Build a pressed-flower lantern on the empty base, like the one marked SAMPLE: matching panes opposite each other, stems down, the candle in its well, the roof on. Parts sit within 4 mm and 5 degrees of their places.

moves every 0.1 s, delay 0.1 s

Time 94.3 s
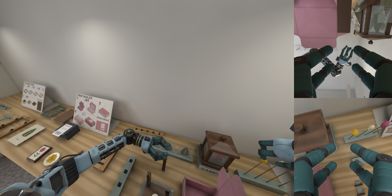C530 R619598298527588538582500443023t519481631i519520631m481520631r481480631e623569206 L525627323590512459542501591034t519525631i519475631m481475631r481525631e421607295 E521530

L501495503515521524500
L501495502517522524500
L502495501518522523500
L502495501519522521500
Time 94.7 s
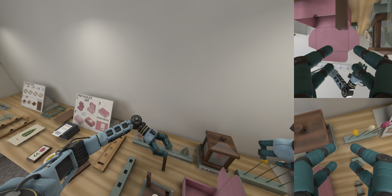C530 R619598298527588538582500443023t519481631i519520631m481520631r481480631e623569206 L525626323569545442564500577034t519525631i519475631m481475631r481525631e430597306 E521530

L502496501521522520500
L502496501522522518500
L502496500524523517500
L502496499525523515500
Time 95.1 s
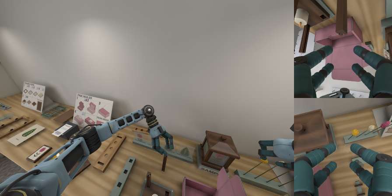C530 R619598298527588538582500443023t519481631i519520631m481520631r481480631e623569206 L525626324538573443583500556034t519525631i519475631m481475631r481525631e441587313 E521530

L502497499526522513500
L502498498526522511500
L502498498527522509500
L501498498528523507500
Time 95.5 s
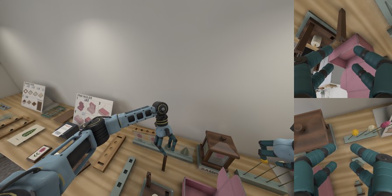C530 R619598298527588538582500443023t519481631i519520631m481520631r481480631e623569206 L525626324514591460594500534034t519525631i519475631m481475631r481525631e447582315 E521530

L500499498528522505500
L500500498528522503500
L500501497528522501500
L499501497528522499500
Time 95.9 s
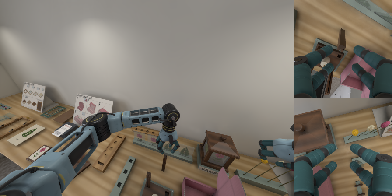C530 R619598298527588538582500443023t519481631i519520631m481520631r481480631e623569206 L526626324500600497600500502034t519525631i519475631m481475631r481525631e449576316 E521530

L499501497527522497500
L498501498527522495500
L498506498523519495500
L499512499517514496500
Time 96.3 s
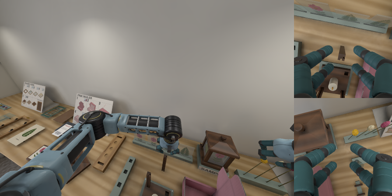C530 R619598298527588538582500443023t519481631i519520631m481520631r481480631e623569206 L526627325509595531597500474034t519525631i519475631m481475631r481525631e444574317 E521530

L500519500510509497500
L499526500
L499529499
L498527499
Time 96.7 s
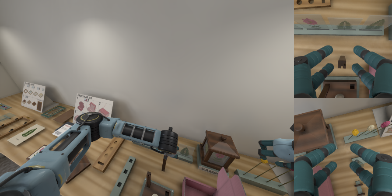C530 R619598298527588538582500443023t519481631i519520631m481520631r481480631e623569206 L527633325515590541593500464034t519525631i519475631m481475631r481525631e443576317 E521530

L498520499
hold
L499503499
hold
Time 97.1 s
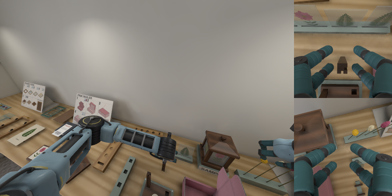C530 R619598298527588538582500443023t519481631i519520631m481520631r481480631e623569206 L526641325515590541593500464034t519525631i519475631m481475631r481525631e443580316 E521530

hold
L499500500
L498501501t500493500i500506500m500506500r500494500
Lt500488500i500512500m500512500r500488500
Lt500496500i500504500m500504500r500497500
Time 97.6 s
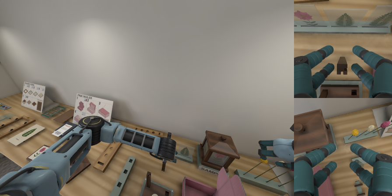C530 R619598298527588538582500443023t519481631i519520631m481520631r481480631e623569206 L526641325516590541593500464023t519519632i519480631m481480631r481520631e443580316 E521530

Lt500491497i500514496m500513496r500487496
Lt500496500i500504500m500505500r500496500
L499499500t500490496i500513495m500513495r500487495
Lt500484492i500523487m500526486r500473486
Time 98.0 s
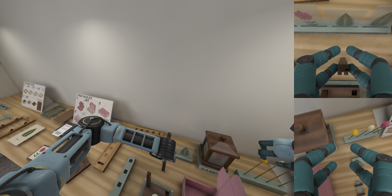C530 R619598298527588538582500443023t519481631i519520631m481520631r481480631e623569206 L526641325516590541593500464008t519512630i519488630m481485631r481515631e443580316 E521530

Lt500481489i500528482m500532480r500467480
L499498499t500490495i500516491m500526486r500474486
L499489499t500498499i500506497m500517493r500483492
L499479499t500504501i500496501m500507497r500492497
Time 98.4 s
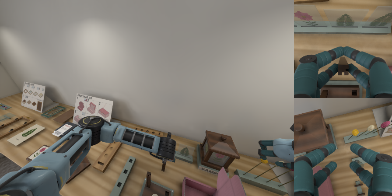C530 R619598298527588538582500443023t519481631i519520631m481520631r481480631e623569206 L526641325516590541593500464000t519506627i519496626m481486630r481514630e443580316 E521530

L499470496500501500500t500508503i500490503m500501499r500498499
L498468493500504500500i500491503m500502499
L499475488500514500500t500497499i500503498m500513495r500488495
L500485484500525500500t500486493i500519490m500525488r500476488
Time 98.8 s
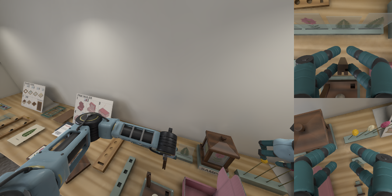C530 R619598298527588538582500443023t519481631i519520631m481520631r481480631e623569206 L526630323519590540591500458007t519512629i519489629m481485630r481515630e441575317 E521530

L500494479500532500500t500479488i500530481m500534479r500466479
L500497477500535500500t500486492i500522486m500533480r500467480
L500499475500535500500t500492496i500513492m500525486r500474486
L500500474500535500500t500499499i500504498m500517492r500483492
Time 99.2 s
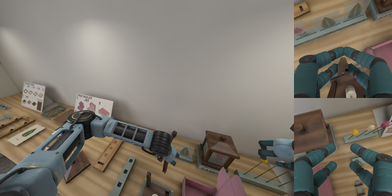C530 R619598298527588538582500443023t519481631i519520631m481520631r481480631e623569206 L527628315533590529566500425000t519507627i519496625m481486630r481514630e435573316 E521530

L500500474500535500500t500505502i500494502m500507497r500492497
L500500474499535500500t500508503i500489504m500502499r500498499
L499500473499535500500r500498500
L499500473499535500500t500495498i500506497m500516494r500485494
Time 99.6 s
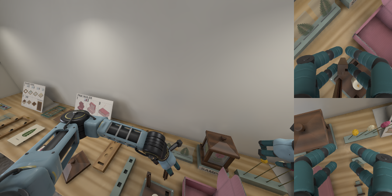C530 R619598298527588538582500443023t519481631i519520631m481520631r481480631e623569206 L528628307541590515533501406007t519513629i519490628m481485630r481515630e431572316 E521530

L498500473500535500500t500483491i500524486m500530484r500470484
L498500474500535500500t500476486i500533476m500539473r500461473
L498501476500534500500t500484490i500524483m500537475r500463474
L498503480499531500500t500490495i500516490m500530482r500469482
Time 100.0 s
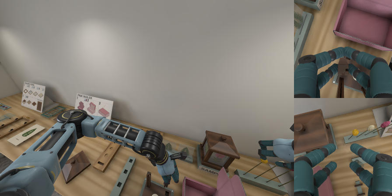C530 R619598298527588538582500443023t519481631i519520631m481520631r481480631e623569206 L527628296543590494484501401000t519506626i519497624m481487630r481514630e429572316 E521530

L498508485499522500500t500496498i500507496m500522489r500477488
L499512489499512500500t500502501i500499500m500513494r500486494
L499510493t500508504i500489505m500504499r500496499
Lt500509504i500488505m500502500r500498500
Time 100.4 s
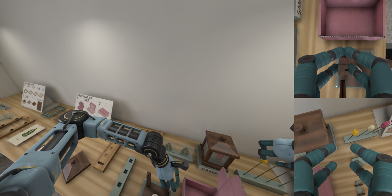C530 R619598298527588538582500443023t519481631i519520631m481520631r481480631e623569206 L527631291541590485465500406000t519509627i519495625m481485630r481514630e430573316 E521530

Lt500502501i500497502m500509497r500491497
Lt500488494i500516491m500524488r500476488
Lt500477487i500531479m500536476r500464476
Lt500480489i500528481m500537475r500463475
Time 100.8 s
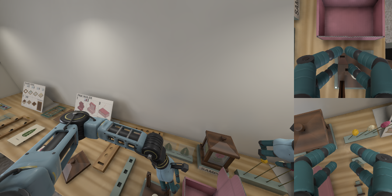C530 R619598298527588538582500443023t519481631i519520631m481520631r481480631e623569206 L527632291541590484464500407000t519507626i519496624m481486630r481514630e430573316 E521530

Lt500488494i500517489m500532480r500468480
Lt500495497i500509495m500524487r500476487
Lt500501500i500501500m500515493r500484493
Lt500507503i500491504m500506498r500494498
Lt500509504i500487505m500502499r500498499
Lt500502502i500496502m500509497r500491497
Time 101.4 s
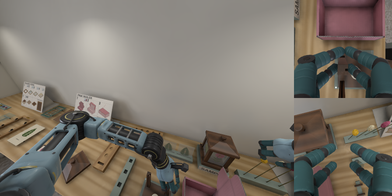C530 R619598298527588538582500443023t519481631i519520631m481520631r481480631e623569206 L527632291541590484464500407007t519513629i519490627m481485630r481515631e430573316 E521530

Lt500488494i500516491m500525487r500475487
Lt500476486i500532478m500537475r500463475
Lt500480488i500528480m500538474r500462474
Lt500487492i500519487m500534478r500466478
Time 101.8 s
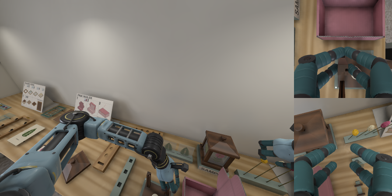C530 R619598298527588538582500443023t519481631i519520631m481520631r481480631e623569206 L527632291541590484464500407000t519508627i519496624m481486630r481514630e430573316 E521530

Lt500493497i500511494m500526486r500474486
Lt500499500i500502499m500518492r500482492
Lt500505503i500493503m500509497r500491497
Lt500509503i500487505m500502499r500498499
Lt500508503m500502499r500498499
Lt500497499i500503499m500513495r500487495
Lt500484492i500523488m500528485r500472485
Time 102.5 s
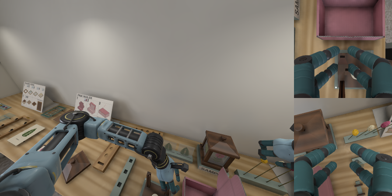C530 R619598298527588538582500443023t519481631i519520631m481520631r481480631e623569206 L527632291541590484464500407011t519514630i519487628m481485630r481515630e430573316 E521530

Lt500475485i500535476m500539473r500461473
Lt500482489i500526481m500538474
L501501499500499499500t500490495i500515490m500530482r500469481
L503502499500499498500t500496498i500507496m500522489r500477488
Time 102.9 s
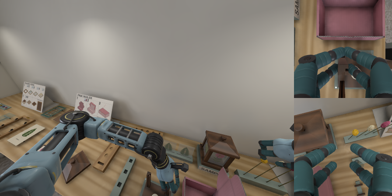C530 R619598298527588538582500443023t519481631i519520631m481520631r481480631e623569206 L527632291541590484465500406000t519507626i519497624m481486630r481514630e430573316 E521530

L503505499t500502501i500498501m500514494r500486494
L501507499t500508504i500489505m500504499r500496499
L500510500t500509504i500487505m500502499r500498499
L499513500t500501501i500498501m500510496r500489496
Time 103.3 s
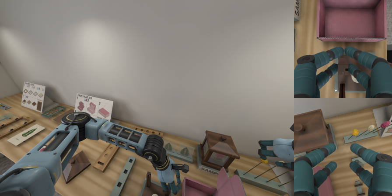C530 R619598298527588538582500443023t519481631i519520631m481520631r481480631e623569206 L528635291542589484465500406009t519514630i519489628m481485630r481515631e431575315 E521530

L499514499t500487493i500518490m500525487r500474486
L498514499t500476486i500533478m500537475r500462475
L498509499t500480488i500528480m500538474r500462474
Lt500487493i500519488m500534479r500467479
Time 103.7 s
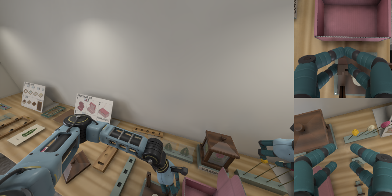C530 R619598298527588538582500443023t519481631i519520631m481520631r481480631e623569206 L528640291543589484465500406000t519507626i519497624m481486630r481513630e431577315 E521530

Lt500493497i500510494m500526486r500474486
Lt500499500i500502499m500518492r500483492
Lt500506503i500493503m500508497r500492497
Lt500510504i500487505m500502500r500499500
Lt500507503i500490504m500504499r500496499
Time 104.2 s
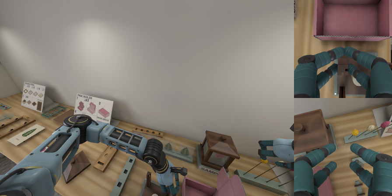C530 R619598298527588538582500443023t519481631i519520631m481520631r481480631e623569206 L528640291543589485465500406001t519511628i519493626m481485630r481514630e431577315 E521530

Lt500493496i500509495m500519491r500481491
L499501499t500479489i500528483m500533480r500467480
Lt500476486i500532477m500539473r500461473
Lt500486492i500520486m500535477r500465477
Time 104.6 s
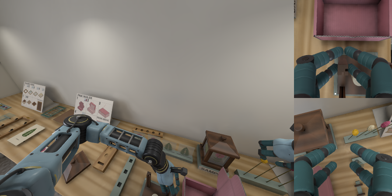C530 R619598298527588538582500443023t519481631i519520631m481520631r481480631e623569206 L528640291543589485465500406000t519507626i519497624m481486630r481514630e431577315 E521530

Lt500492496i500512493m500528484r500472484
Lt500498500i500503499m500520491r500480491
Lt500504502i500494503m500511496r500490496
Lt500510504i500486506m500502500r500499500
hold
Lt500499499i500502499m500512495r500488495
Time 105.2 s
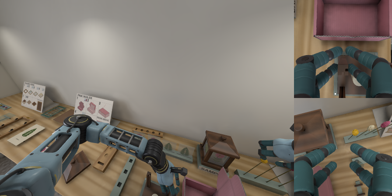C530 R619598298527588538582500443023t519481631i519520631m481520631r481480631e623569206 L528640291542589485465500406009t519514629i519489628m481485630r481515630e431577315 E521530

Lt500484492i500522487m500527485r500472485
Lt500474485i500535475m500539473r500461473
Lt500481489i500527481
Lt500489495i500515491m500531482r500469482
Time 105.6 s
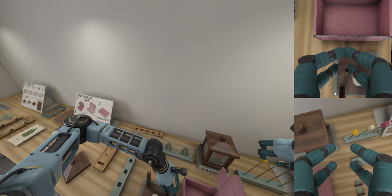C530 R619598298527588538582500443023t519481631i519520631m481520631r481480631e623569206 L528640291543589485465500406000t519507626i519497624m481486630r481514630e431577315 E521530

Lt500495498i500507496m500523488r500477488
Lt500501501i500498501m500514494r500486494
Lt500507504i500489505m500505499r500495499
Lt500509504i500487506m500502500r500498500
Lt500502501i500497502m500509497r500491497
Lt500488494i500517491m500525488r500476488
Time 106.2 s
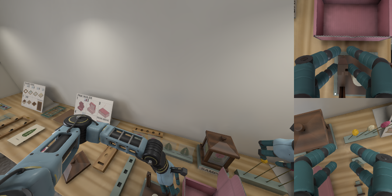C530 R619598298527588538582500443023t519481631i519520631m481520631r481480631e623569206 L528640291543589485465500406011t519514630i519487629m481485631r481515631e431577315 E521530

Lt500477487i500532479m500537476r500463476
Lt500481489i500528481m500537475r500463475
Lt500488493i500518488m500533479r500467479
Lt500494497i500510494m500525486r500475486
Lt500500501i500501499m500517492r500483492
Lt500506502i500492503m500507497r500493497
Lt500509503i500487505m500502499r500498499
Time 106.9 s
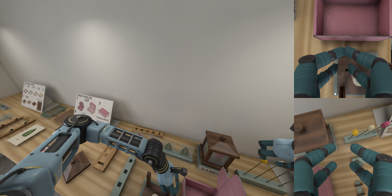C530 R619598298527588538582500443023t519481631i519520631m481520631r481480631e623569206 L528640291543589485465500406000t519508627i519496625m481486630r481514630e431577315 E521530

hold
Lt500495498i500507497m500516493r500484493
Lt500481491i500526485m500531483r500469483
Lt500475486i500534476m500539473r500461473
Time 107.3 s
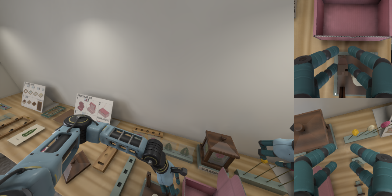C530 R619598298527588538582500443023t519481631i519520631m481520631r481480631e623569206 L528640291542589485465500406004t519511628i519491627m481485630r481514630e431577315 E521530

Lt500483489i500524482
Lt500489494i500516490m500532481r500468481
Lt500495498i500508496m500524488r500476488
Lt500501501i500499500m500516493r500485493
Lt500508503i500490504m500506498r500494498
Lt500510503i500487505m500502499r500499499
Lt500507502i500490504
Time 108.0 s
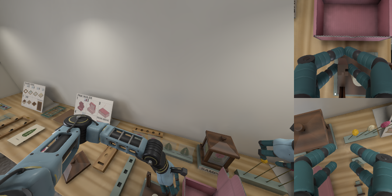C530 R619598298527588538582500443023t519481631i519520631m481520631r481480631e623569206 L528640291543589485465500406004t519512628i519492626m481485630r481515630e431577315 E521530

Lt500493498i500508497m500516494r500484494
Lt500480491i500526485m500531483r500469483
Lt500475486i500534476m500539473r500461473
Lt500483489i500524482
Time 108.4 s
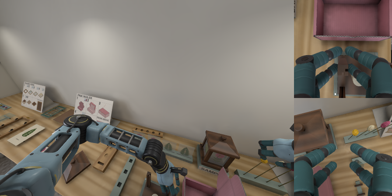C530 R619598298527588538582500443023t519481631i519520631m481520631r481480631e623569206 L528640291543589485465500406000t519507626i519496624m481486630r481514630e431577315 E521530

Lt500488493i500518488m500533479r500467479
Lt500492496i500512493m500529484r500472484
Lt500498499i500505497m500522489r500479489
Lt500511503i500489504m500505497r500495497
Lt500521505i500475507m500491501r500509501
Lt500520504i500475506m500489501r500511501
Lt500512502i500483503m500488501r500512501
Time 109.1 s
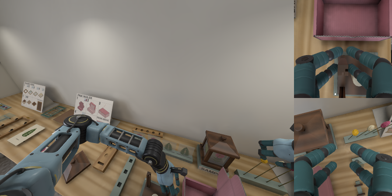C530 R619598298527588538582500443023t519481631i519520631m481520631r481480631e623569206 L528640291543589485465500406023t519522630i519482629m481482630r481518630e431577315 E521530

L499498499t500503501i500494501m500494501r500506501
L499490499m500498500
L499480500t500497500i500502500m500505500r500496500
L499467501t500496500r500495500
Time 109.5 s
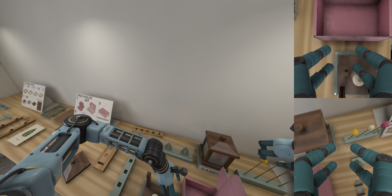C530 R619598298527588538582500443023t519481631i519520631m481520631r481480631e623569206 L528638291543589485465500406040t519528632i519472631m481474631r481526631e431576315 E521530

L498460505t500495500i500503501m500505500r500495500
L494469523500500502500t500495500m500503500r500496500
L489486543501500505500t500495500i500503500m500502500
L485500559502500506500i500505500
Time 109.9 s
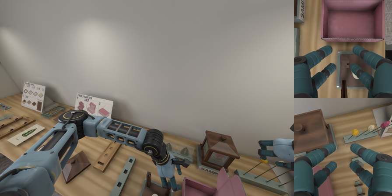C530 R619598298527588538582500443023t519481631i519520631m481520631r481480631e623569206 L528627294542589485465500406032t519523631i519475631m481480631r481521631e429572316 E521530

L483506566503500507500i500505500
L483507568503500507500t500497499i500503499m500504499r500496499
L483507567503500507500t500499500i500503500m500501500r500499500
L483507567503500507500r500501500e511497503
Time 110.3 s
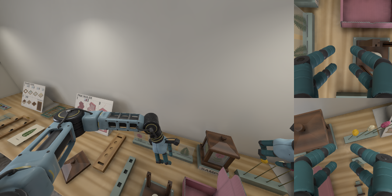C530 R619598298527588538582500443023t519481631i519520631m481520631r481480631e623569206 L522628320534593487465500406023t519519631i519480631m481482631r481518631e428570315 E521530

L483508567503500507500m500499500e516496504
L483508566504500507500r500501500
L485508562504500507500m500499500
L488513549503500505500
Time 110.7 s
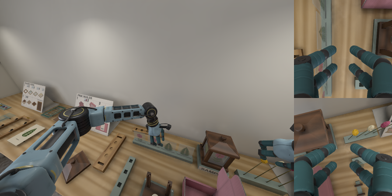C530 R619598298527588538582500443023t519481631i519520631m481520631r481480631e623569206 L517631342527596489465499406022t519519631i519481631m481482631r481519631e432569317 E521530

L491519535503500504500
L494525520
L496528509
L498528503
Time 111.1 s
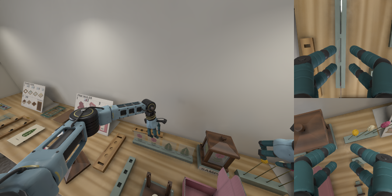C530 R619598298527588538582500443023t519481631i519520631m481520631r481480631e623569205 L514638357522597491464499407021t519519631i519481631m481481631r481519631e440572317 E521530

L499524500
L499516499
hold
hold
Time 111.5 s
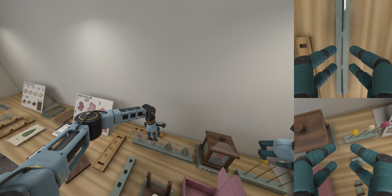C530 R619598298527588538582500443023t519481631i519520631m481520631r481480631e623569205 L513646357521597492464500407021t519519631i519481631m481481631r481519631e442575316 E521530

hold
L500499499
L501499500t500494500i500505500m500504500r500496500
hold
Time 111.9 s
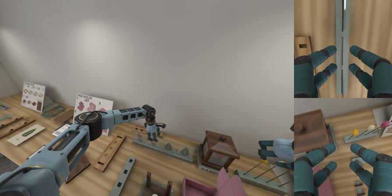C530 R619598298527588538582500443023t519481631i519520631m481520631r481480631e623569205 L514646358521597492465500407019t519518631i519482631m481482631r481518631e442575317 E521530

Lt500494500i500505500m500504500r500496500
Lt500494500i500505500m500504500r500496500
Lt500494500i500505500m500504500r500496500
Lt500494499i500505500m500504500r500496500
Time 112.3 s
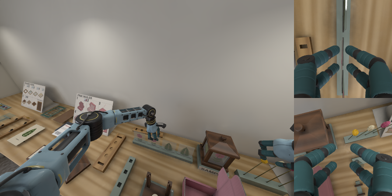C530 R619598298527588538582500443023t519481631i519520631m481520631r481480631e623569205 L514646358521597492464500407005t519509632i519489631m481487631r481513631e442575317 E521530

Lt500495499i500505500m500504500r500496500
Lt500498500i500503500m500504500r500496500
Lt500500499i500500499m500504500r500496500
Lt500500499i500500499m500499500r500496500
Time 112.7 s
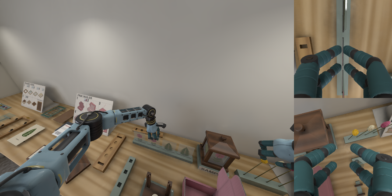C530 R619598298527588538582500443023t519481631i519520631m481520631r481480631e623569205 L514646358521597492464500407001t519507631i519490632m481491631r481509631e442575317 E521530

Lm500499500r500496500
Lt500489495i500517492m500516492r500486492
Lt500479489i500532481m500531481r500472481
Lt500473482i500540469m500540469r500463469
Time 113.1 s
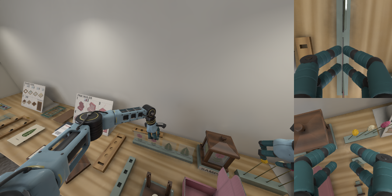C530 R619598298527588538582500443023t519481631i519520631m481520631r481480631e623569205 L514646358521597492464500407000t519505630i519492630m481492630r481505630e442575317 E521530

L499498499m500538470r500464470
L499489499
L499479499
L498470497
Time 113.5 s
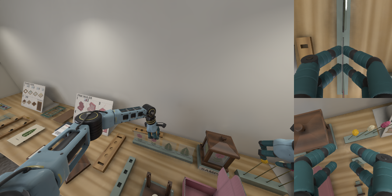C530 R619598298527588538582500443023t519481631i519520631m481520631r481480631e623569205 L514643357521597492464500407000t519505630i519493630m481493630r481505630e441574317 E521530

L498465494
L497461486
L496456477
L494451466
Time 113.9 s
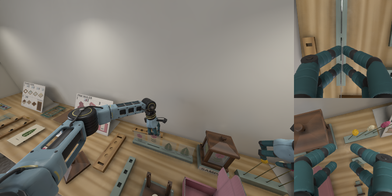C530 R619598298527588538582500443023t519481631i519520631m481520631r481480631e623569205 L513630353521597493465501407000t519505630i519493630m481493630r481505630e436568317 E521530

L493448458
Re500502502 L494448452e478477496
L495451447e481477495
L498460441
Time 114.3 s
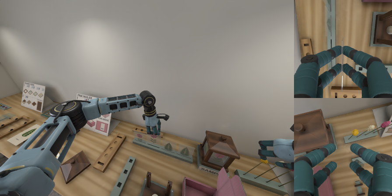C530 R619598298527588538582500443023t519481631i519520631m481520631r481480631e623569205 L511611337522597494465502406000t519505630i519493630m481493630r481505630e427560316 E521530

L502470435
L506483431
L508492430
L509498433
